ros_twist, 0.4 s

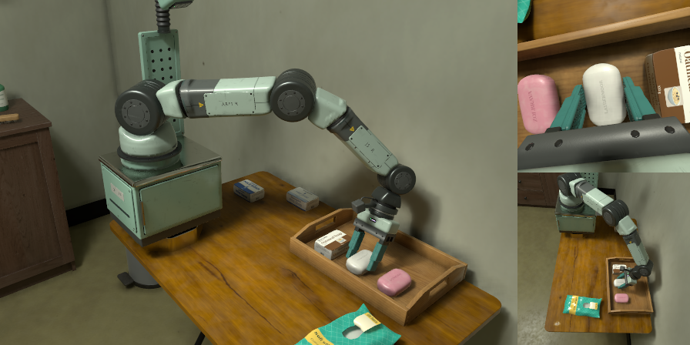R 459 293 33, 0 -44 -90, -100 -1 0, 55. Camera 1018 -517 731, -69 58 -43, 64 77 1

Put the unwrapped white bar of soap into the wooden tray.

twist: {linear: {x: 0.001, y: 0.001, z: -0.001}, angular: {x: 0.00, y: 0.00, z: 0.00}}
gripper: {position: 0.075}
